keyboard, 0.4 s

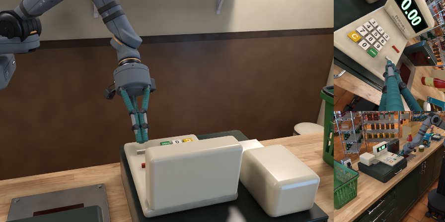R -61 406 688, 19 71 -68, 20 -71 -68, 2. Camera 1469, 1 43 90, 100 -1 0

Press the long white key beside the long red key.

> d5 f4 s20 x2
